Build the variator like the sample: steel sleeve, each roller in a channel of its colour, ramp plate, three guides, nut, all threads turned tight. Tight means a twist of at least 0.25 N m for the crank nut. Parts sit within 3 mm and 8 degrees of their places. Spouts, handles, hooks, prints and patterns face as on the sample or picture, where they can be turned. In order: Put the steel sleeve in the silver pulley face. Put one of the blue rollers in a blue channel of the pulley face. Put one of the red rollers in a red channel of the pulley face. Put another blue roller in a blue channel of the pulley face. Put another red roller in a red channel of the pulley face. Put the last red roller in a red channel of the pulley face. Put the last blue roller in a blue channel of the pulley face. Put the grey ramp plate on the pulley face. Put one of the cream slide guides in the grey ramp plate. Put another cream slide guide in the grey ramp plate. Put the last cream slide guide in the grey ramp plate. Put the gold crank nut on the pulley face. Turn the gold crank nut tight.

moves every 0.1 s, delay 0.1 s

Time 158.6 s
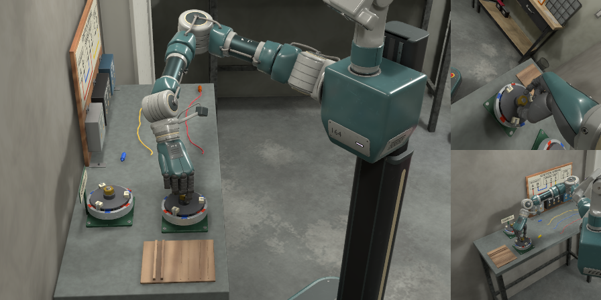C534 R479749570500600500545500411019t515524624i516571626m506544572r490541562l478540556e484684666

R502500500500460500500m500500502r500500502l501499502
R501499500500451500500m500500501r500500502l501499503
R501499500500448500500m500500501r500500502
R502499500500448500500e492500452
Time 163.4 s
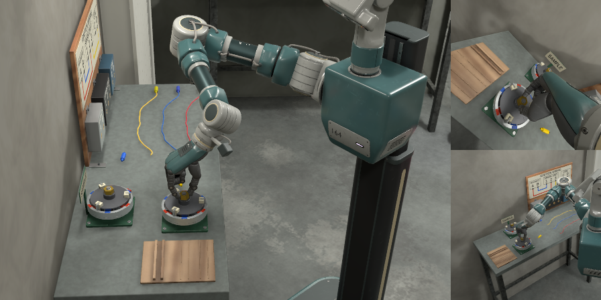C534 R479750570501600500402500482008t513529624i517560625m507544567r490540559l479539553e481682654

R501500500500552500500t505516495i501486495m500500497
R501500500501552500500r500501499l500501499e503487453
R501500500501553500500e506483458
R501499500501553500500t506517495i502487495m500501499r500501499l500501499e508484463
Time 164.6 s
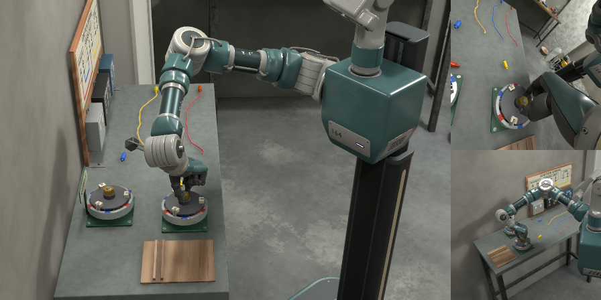C534 R480750570499600501555500583008t513530624i516561625m507545563r490543556l478542551e482676620

R500499500499553500500
R500499500499553500500
R500499500499553500500
R500499501499554500500
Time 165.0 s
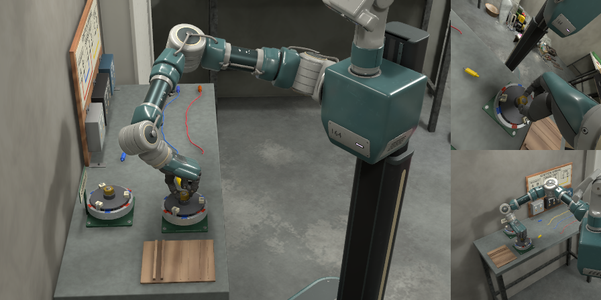C534 R480750569499600501598500521008t515530623i515561625m507545563r490543556l478542551e480679631

R500499501499554500500
R500499501499553501500e504508550
R500499501499553501500
R501499501499554501500t504513496e510509548
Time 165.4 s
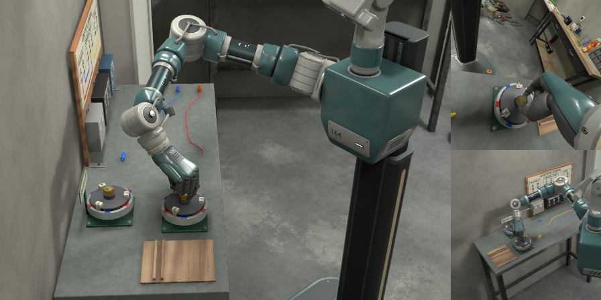C534 R479750569500600502579501438008t515531623i515562625m507545563r490543556l478542551e481681655

R501499500499546500500t502506499i501493498
R501499500498533500500t500499500i500499500e508509528
R501499500499519500500i500501500
Rt501498500i500501500
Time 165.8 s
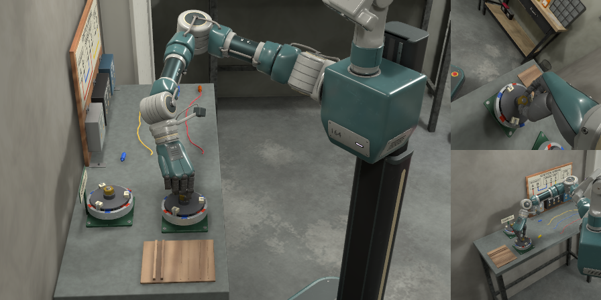C534 R479750569501600501541500409009t514529624i515563625m507545563r490543556l478542551e484683666

Rt501498500i500501500
Rt500497500i500502500
Rt500496501i500506500m500501503r500499502l500500502
Ri500505500m500500505r500498506l501498505
Rt500497501m500500506r500499504l501496505
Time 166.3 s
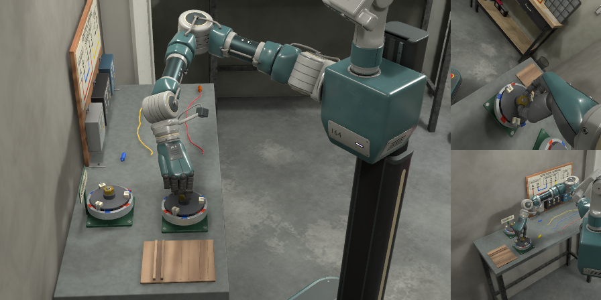C534 R479750569501600500538500407014t515526624i515567625m507545564r490542556l478542551e485684667

Rm499500506r500499507l501498505
Rm499499505l500500503
Rm500500502r500499504l500500503
Rm500500502r500500502
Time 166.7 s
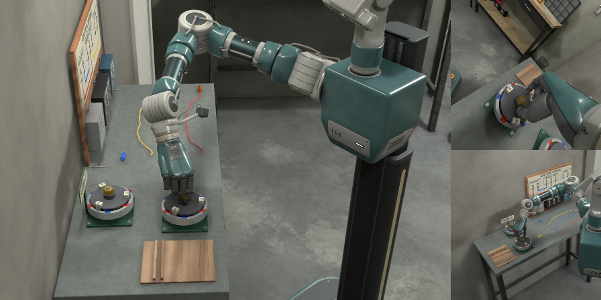C534 R479750569501600500538500407019t515523625i515570625m506544572r490540564l478540558e485684667

Rm500500502l501500501
R502499500500498501500
R502499500500488501500
R502499499500475500500
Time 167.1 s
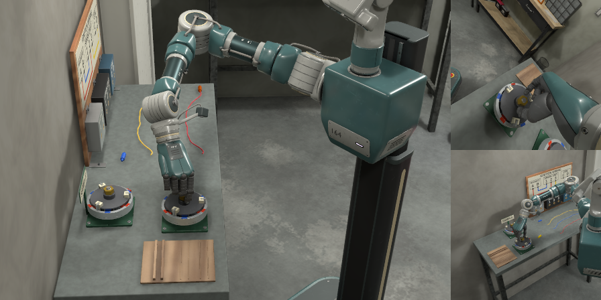C534 R479750569500600500541500409019t515523625i515570625m506544574r490540566l479539559e484684667

R501499499500460500500
R501499500500449500500
R502499500500445499500
R502499500500444499500
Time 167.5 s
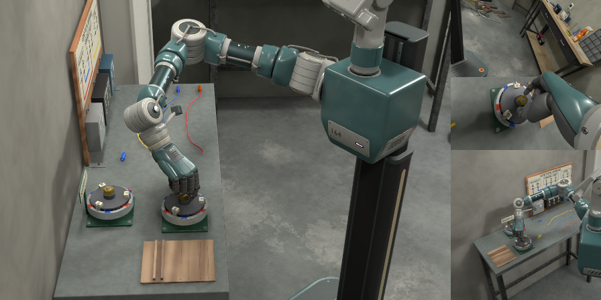C534 R479750569500600500587501450019t515523625i515570625m506544574r490540566l479539559e481686656

R502499500500444500500e495498449
R501500501500444500500
R501500501500445500500
R501500501500445501500
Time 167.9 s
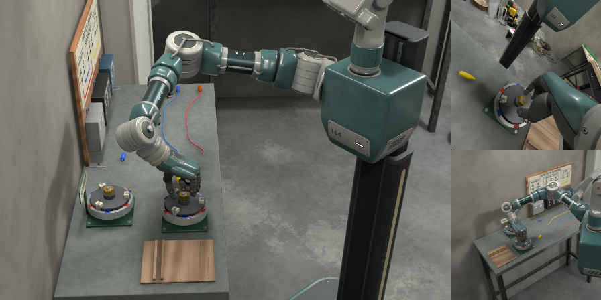C534 R479750570501600499595500530019t515523625i515570625m506544574r490540566l479539559e478686636

R501499501500444501500e506486467
R501499500501444501500e509477471
R501499500501444502500e510474478
R501500501500444501500
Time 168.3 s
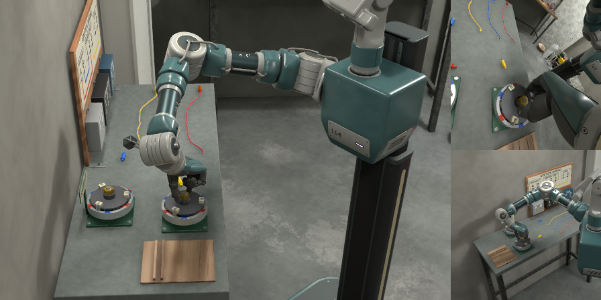C534 R479750570501600500542500591019t515523625i515570625m506544574r490540566l479539559e480681622

R500499501500445500500e504487498
R500499500500445500500
R501499499500445501500
R501500499500445501500e500490520
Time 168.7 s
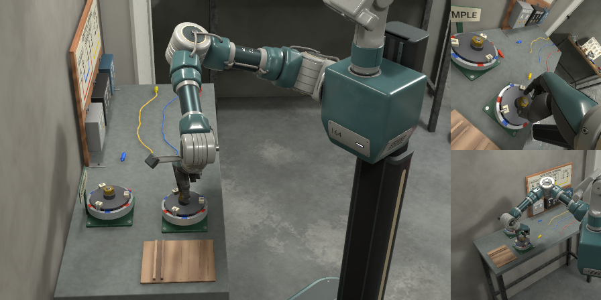C534 R479750570500600500461501592019t515523625i515570625m506544574r490540566l479539559e483674621

R501499500500445500500
R501499500500445500500
R501500500500445500500
R501500499500445500500
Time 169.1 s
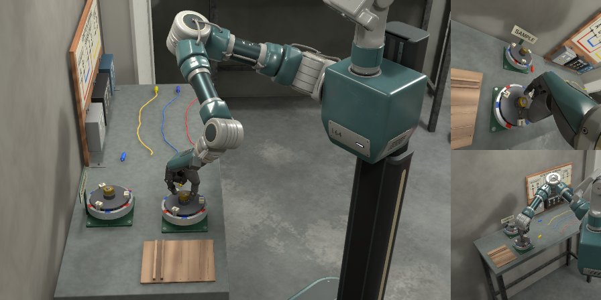C534 R479750570501600500403501524019t515523625i515570625m506544574r490540566l479539559e482671637

R502499499500445500500
R502499499500446500500e503525561
R502499499500447500500
R501500500499450500500t501503500i500498500
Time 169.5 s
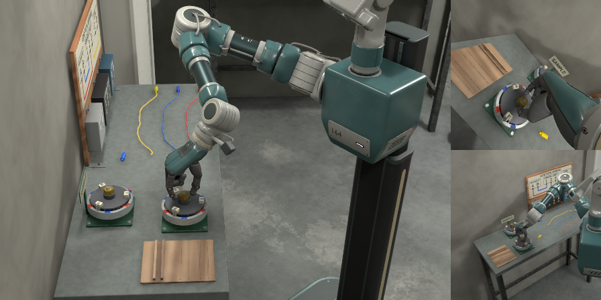C534 R480750569501600501411501454019t515523625i515570625m506544574r490540566l479539559e482676655

R501499499499460500500t501506500i500495500e509519536
R500499499499473500500t500506500
R500500499499486500500t500505500i500495500
R500500500499495500500t499500500i500495500
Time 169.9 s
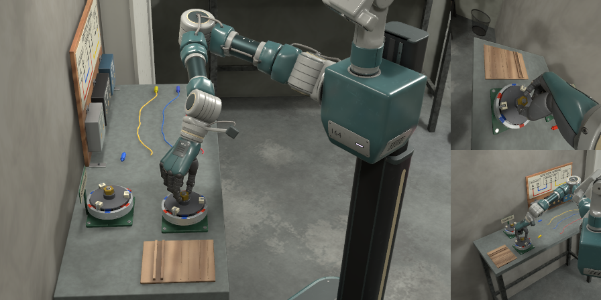C534 R480749569500600500446500416012t515528625i515566625m506544574r490540566l479539559e486684670

Ri500495500
Ri500495500
Ri500494500
Rt500508498i501495498
Rt501515496i502489496m500499497r500500497l500500498
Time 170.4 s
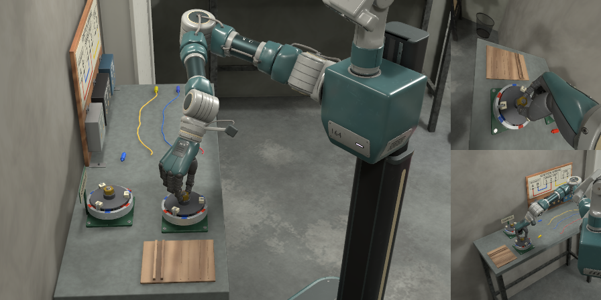C534 R479749569500600499448499415010t515527625i515561626m506544574r490540566l479539559e486685671

R502500502501500500500t501520494i503484494m500500497
R502500501m500500497r500500497l501500497
Ri503483494m500500497r500500497
Rm500500497l501501498
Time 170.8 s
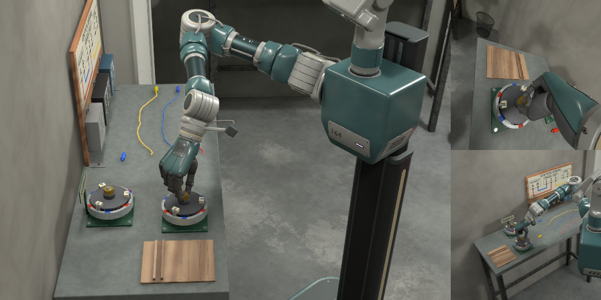C534 R480750569500600500448500415008t516530624i516561626m506544571r490540563l479539557e486685671

Rm500500497r500500497l500500498
R501500500500505500500
R501500500500515500500i502482493m500500497r500501497l500500498
R501500500500527500500
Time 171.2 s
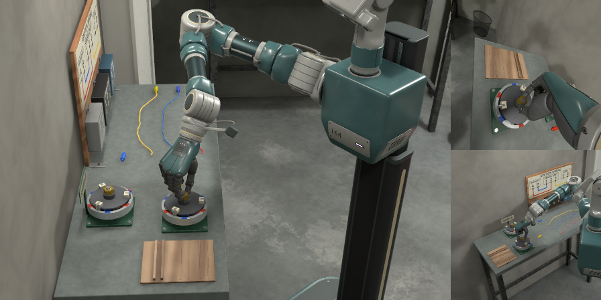C534 R479750569500600500443500418007t515530624i517561626m506544567r490540560l479540554e486684671

R501500501500540500500t502517495i501483493m500500497r500501497l500501498
R501500501500548500500
R501500501500551500500i502483494m500501498r500501498l500501498
R501500501500552500500
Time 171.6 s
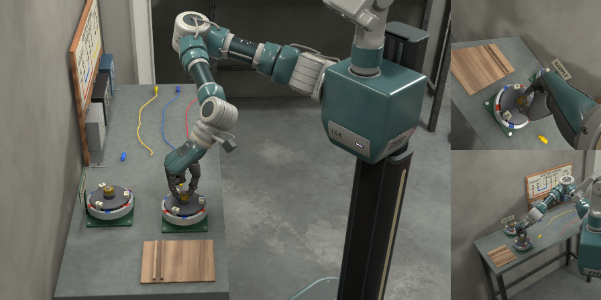C534 R479750570501600500406501465008t515530624i515561625m506544564r490541557l478541552e482682659

R501500501500552501500e495492447
R501500501501552501500
R501500501501551500500e501493456
R501500501501551500500e506484460
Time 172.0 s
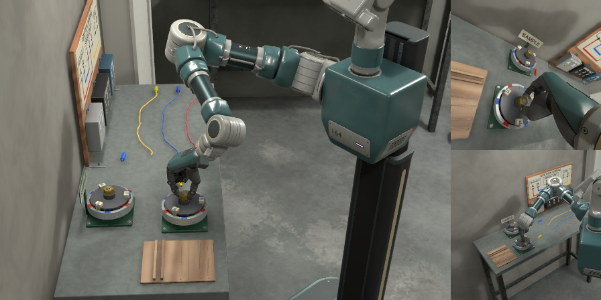C534 R479750570500600500409500540008t515530624i516560625m506545563r490542556l478541551e480678637

R501500501500551500500e507487466
R501500500500551500500e505495474
R501500501500551500500e505496479
R501500500500551500500
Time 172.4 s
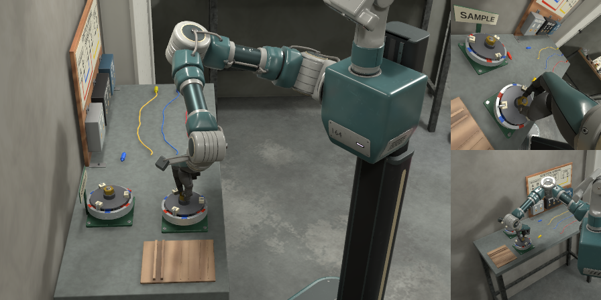C534 R479750570500600500462500592008t514529624i516560625m506545563r490542556l478541551e482674623

R501500500500551500500
R501500500500551500500t504518495m500500499r499501500l500501500e497510500
R501500500500551500500
R501500500500551500500
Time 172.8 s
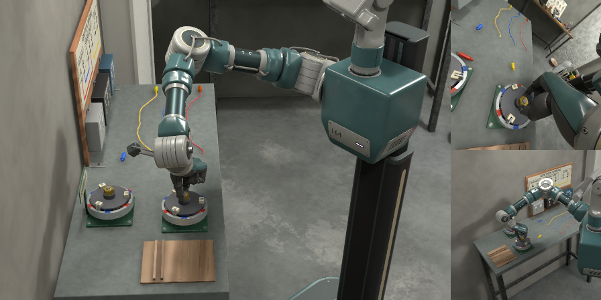C534 R479750570500600500537500593008t514530624i515561625m506545563r490542556l478542551e482676619

R501500500499551501500
R501500500499546501500
R500499500499534500500
R500499500500521500500
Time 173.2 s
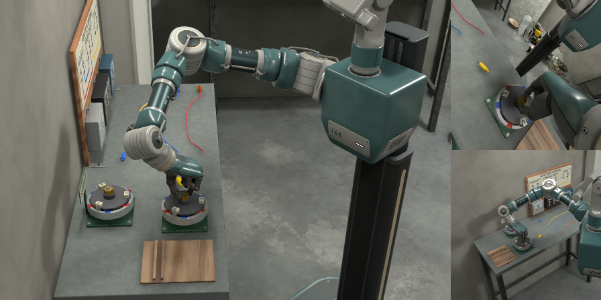C534 R480750570500600500588500548008t514530624i515561625m506545562r489543556l478542551e480679627

hold
R501500501499502501500
hold
hold
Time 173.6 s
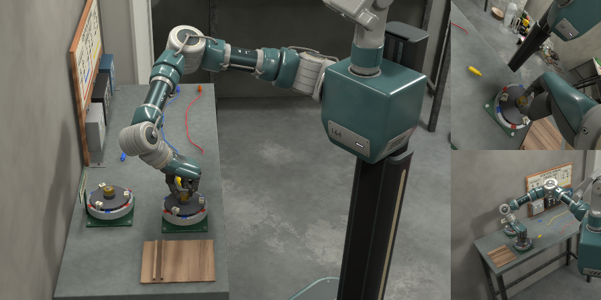C534 R480750570500600500593500536008t514530624i515561626m506545562r489543556l478542551e480680630

R501500500500502500500t506521493i504479492m500500501
R501500500500505500500t507531487i506469485
R501500500500508500500t507534485i506467483
R501500501500511500500t507534485i506466482
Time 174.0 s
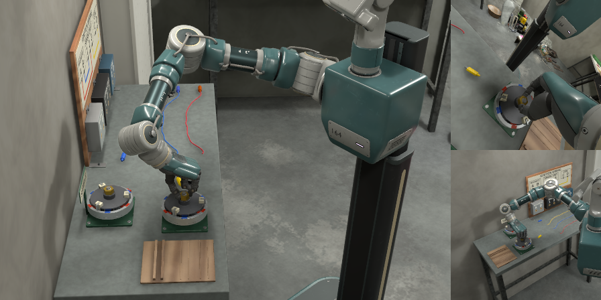C534 R480750570500600500595500532007t514531624i517561626m506545563r489543556l478542551e480680631

R501500501500515500500
R501500501500517501500t508534485
R501500500500518501500
R501500500500518500500
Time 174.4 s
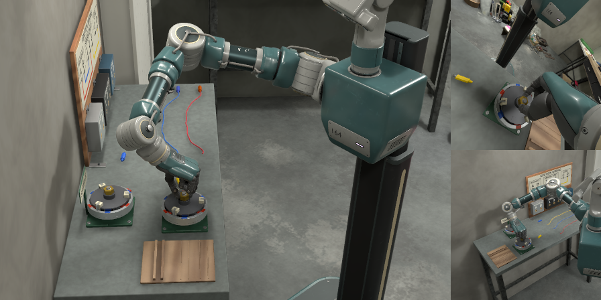C534 R480750570500600500600500510007t514531624i515561625m506545563r489543556l478542551e479680635

R501500500500518500500
R501500500500517500500
R502500500500517501500
R502500500499516501500
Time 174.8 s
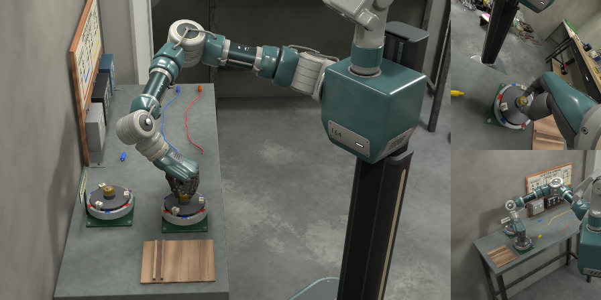C534 R480750570500600501598500481007t513531624i516561625m506545563r489543556l478542551e480680643

R501500500499515500500
R501500500500515500500t511535485i507467483m500500499
R501500500500514500500
R501500499500512500500
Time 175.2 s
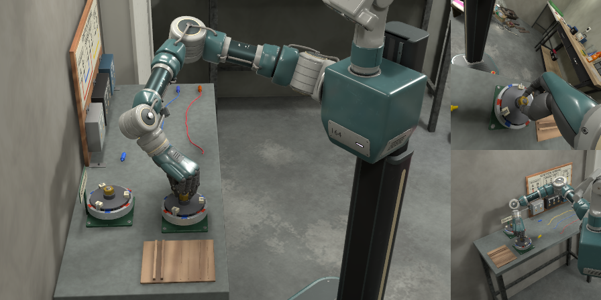C534 R480750570500600500592500461007t511531624i516560625m507545562r489543556l478542551e480681649

R501500499500512500500t514535484
R501500499500511501500
R501500500500510501500
R501500500500510500500e501506511
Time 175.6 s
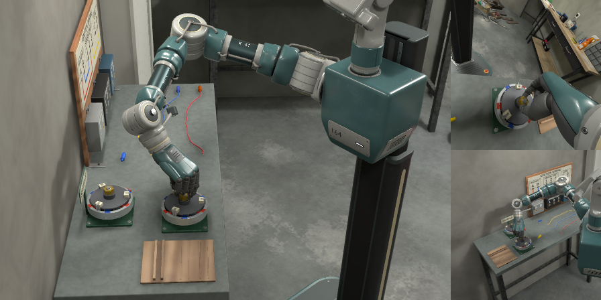C534 R480750570500600500586500448007t511531624i516560625m507545562r489543556l478542551e481681652

R501500500500510500500
R501500499500509500500
R501500499500508501500
R501500499500508501500t516535484
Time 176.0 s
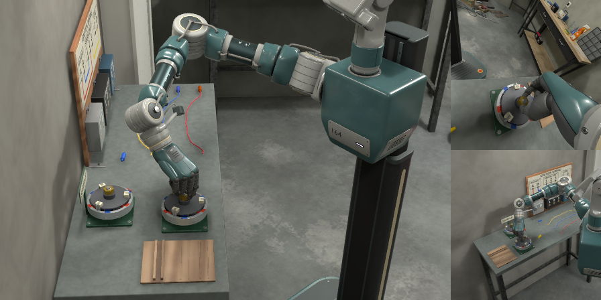C534 R480750570501600501578500438007t510531624i516560625m507545562r489543556l478542551e481682656

R501500500500508500500
R501500500500507500500
R501500500500507500500t517536483
R501500500500506500500
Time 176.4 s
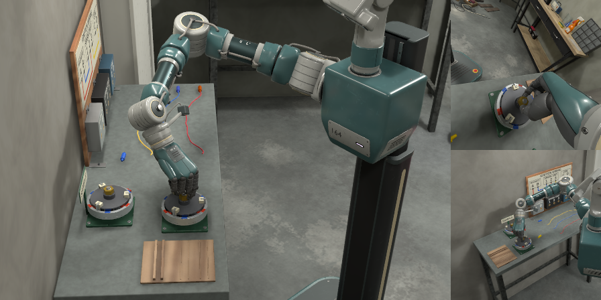C534 R480750570500600501572500431007t510531624i516560625m507545562r489543556l478542551e482682658

R501500500500504501500t518536483
hold
hold
Rt515528489i504475489
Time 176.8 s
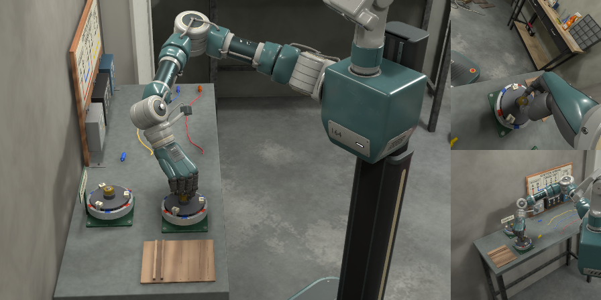C534 R480750570500600500569500428007t510530624i516560625m507545562r489543556l478542551e482681659

Rt506510498i501491497
Rt500499500i500501500
Rt500499500i500501500
Rt501498500i499502500
Rt502498500i500502500
Rt503495500i500505500m500499502r500499501l500499501
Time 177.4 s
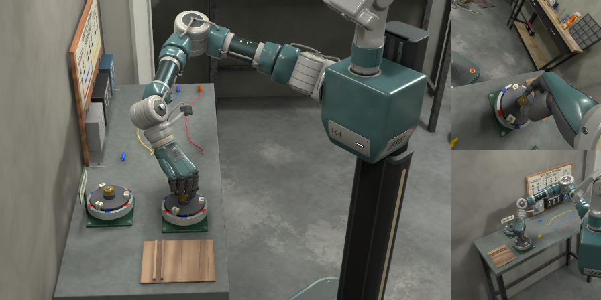C534 R480750570500600501569500427011t509528624i516563626m507545562r489543556l478542551e482681659

R501499499t504493500i499510500m500499506r501497503l500500503
Rt503495500i498510499m500500507r500498506l500499504
Rt503498500i499504500m500500506r500500505l501498505
R502498500m500500506r500500503
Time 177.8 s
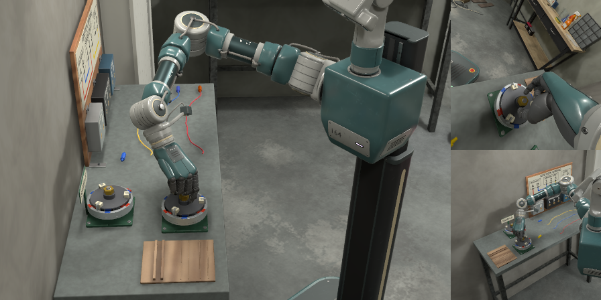C534 R480750569500600501569500427021t513522624i515573625m507544568r490540560l478541554e482681659

R502492500r500500502l501500502
R502485500r500500502l500500502
R504475502m500500502r500500502l500500502
R508467503t501497500i500503500r500500502
